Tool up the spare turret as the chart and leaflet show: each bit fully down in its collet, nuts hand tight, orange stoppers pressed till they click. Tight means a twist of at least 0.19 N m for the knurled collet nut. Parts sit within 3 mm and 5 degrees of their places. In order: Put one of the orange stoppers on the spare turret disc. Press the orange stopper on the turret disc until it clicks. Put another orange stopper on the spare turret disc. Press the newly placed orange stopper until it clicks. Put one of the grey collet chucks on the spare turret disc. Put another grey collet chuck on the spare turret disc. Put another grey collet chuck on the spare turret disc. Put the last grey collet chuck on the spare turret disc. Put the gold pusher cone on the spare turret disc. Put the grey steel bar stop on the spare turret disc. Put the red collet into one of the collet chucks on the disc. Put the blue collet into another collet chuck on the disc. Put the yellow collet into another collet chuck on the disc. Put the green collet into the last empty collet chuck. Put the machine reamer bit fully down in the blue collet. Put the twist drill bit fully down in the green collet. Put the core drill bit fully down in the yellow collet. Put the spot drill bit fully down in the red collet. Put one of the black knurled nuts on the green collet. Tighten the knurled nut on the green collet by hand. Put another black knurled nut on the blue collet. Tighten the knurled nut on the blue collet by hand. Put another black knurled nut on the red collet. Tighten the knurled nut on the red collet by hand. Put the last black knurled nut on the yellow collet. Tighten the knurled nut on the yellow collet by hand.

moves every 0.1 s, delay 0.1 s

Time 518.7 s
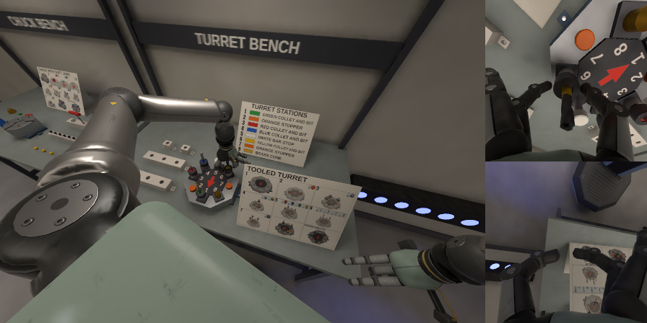C550 R599637264494600500400494502018t500481629i523602629m500517631r477602629e640535207 L482656373500600501420501440046t500533645i523399631m500469646r477397629e419558346 E532550

L500499499500453500500
L500499499500471500500
L500499500500490500500
hold
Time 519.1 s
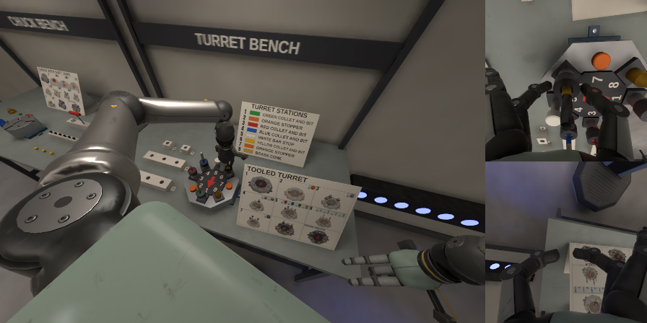C550 R599637264494600500400494502018t500481629i523602629m500517631r477602629e640536207 L482656373499600500463500407046t500533645i523399631m500469646r477397629e420560345 E532550

hold
Lt500498500i500498498m500501501
Lt500494500m500504501
L500499498501501500500t500491499m500508500
L500499499500502500500t500494500i500498498m500505500
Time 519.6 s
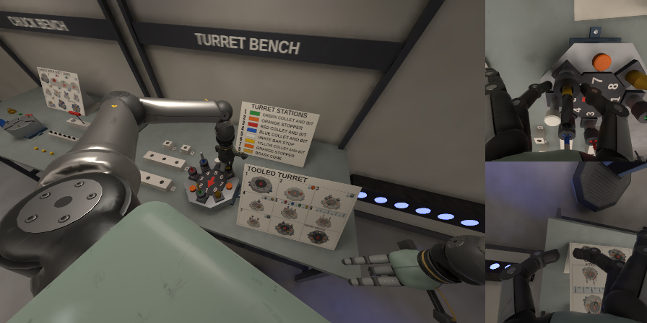C550 R599637264494600500400494502018t500481629i523602629m500518631r477602629e640536207 L482656373499600500463500407041t500530645i523399631m500472647r477397629e420560345 E532550

L500499499500504499500t500499500m500501500
L500499500500509500500t500487496i500499499m500520494r500503502
L500499499500524500500t500474490i500502502m500537483r500506505e503494502
L500499499500539500500t500465483i500505504m500548471r500506505
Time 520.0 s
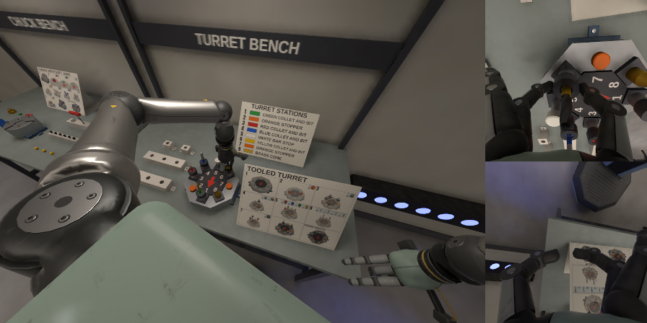C550 R599637264494600500400494502018t500481629i523602629m500518631r477602629e640536207 L482656373500600500452500412035t500528645i523400632m500475647r477399631e420559346 E532550

L499499499500546500500i500507505m500547472r500506505
L500498499500547500500t500465484i500507505m500547472r500506505
L500498499500539500500i500507505r500507505
L500498499500531500500t500466484i500507504r500507504
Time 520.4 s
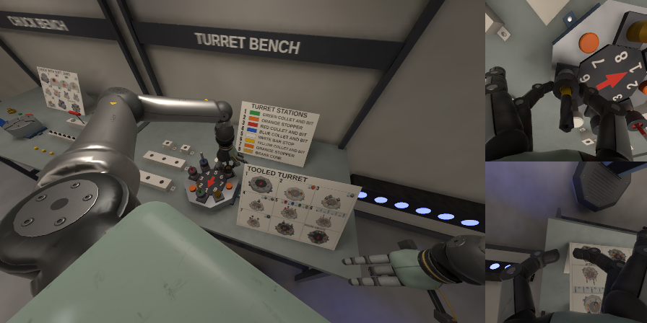C550 R599636264494600500400494502018t500481629i523602629m500518631r477602629e640535207 L482656373500600501408500460033t500526644i523408638m500475646r477406637e420557346 E532550

L500498499500527500500i500506504r500507504
L500498499501526500500i500505503r500507504
L500498499501525501500i500505503r500507504e504495502
L500498499500525501500i500503501r500507503
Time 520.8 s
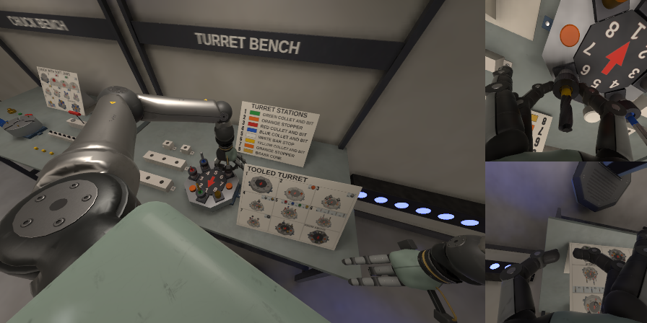C550 R599636264494600500400494502018t500481629i523602629m500517631r477602629e640535207 L482656373500600501400500496033t500526644i523414642m500475646r477414641e419557346 E532550

L500498499500526500500
L499498499500525500500i500502501r500504502
L499498499500526500500i500504502
L500498499500526501500
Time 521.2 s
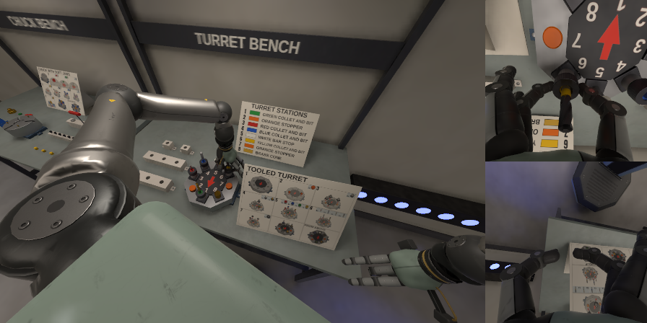C550 R599636264494600500400494502018t500481629i523602629m500518631r477602629e640535207 L482656373500600502406500533033t500526644i523418643m500475646r477421644e420556346 E532550

L500498499500525501500
L500498499500526500500e504496502
L500498499500526500500
L500498498501526500500
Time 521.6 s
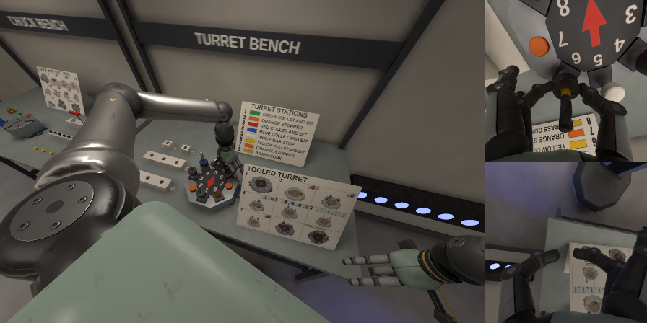C550 R599636264494600500400494502018t500481629i523602629m500517631r477602629e640536207 L482656373501600501429500570033t500526644i523421645m500475646r477423645e420554346 E532550

L500498498501526500500
L500499499500495500500
hold
hold
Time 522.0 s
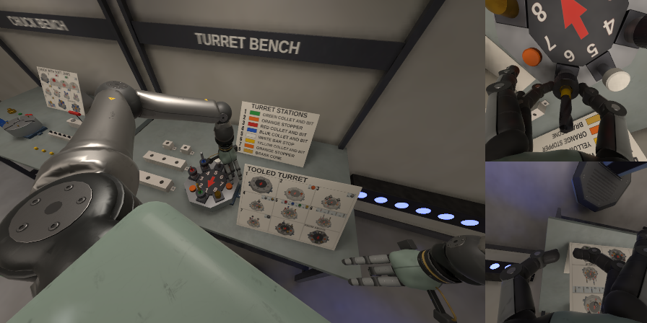C550 R599637264494600500400494502018t500481629i523602629m500517631r477602629e640536207 L482656373501600501440500580033t500526644i523421645m500475646r477423645e420555346 E532550

hold
hold
L500499499500503500500
L500499499500508500500
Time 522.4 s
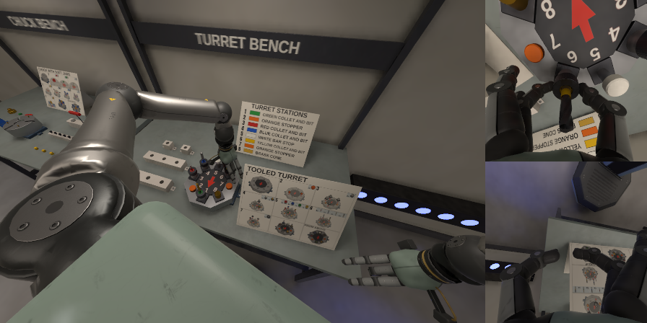C550 R599637264494600500400494502018t500481629i523602629m500518631r477602629e640536207 L482656373501600501437500577033t500526644i523421645m500475646r477423645e420555346 E532550

L500499499500510500500
L500499499501509500500
L500499499501506500500
hold
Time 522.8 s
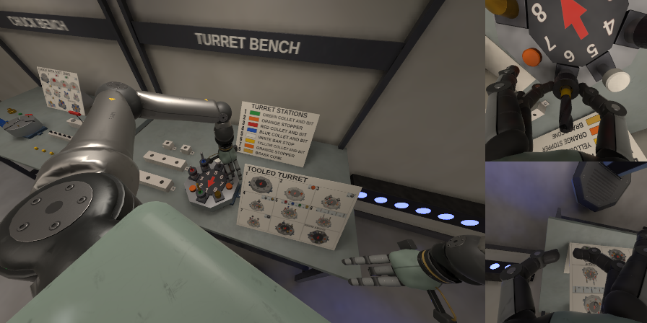C550 R599637264494600500400494502018t500481629i523602629m500517631r477602629e640536207 L482656373501600501447499585033t500526644i523421645m500475646r477423645e420555346 E532550

hold
Lt500473490m500538482
Lt500491497m500514496
Lt500501500m500500501
L500498499500502501500m500499500
hold
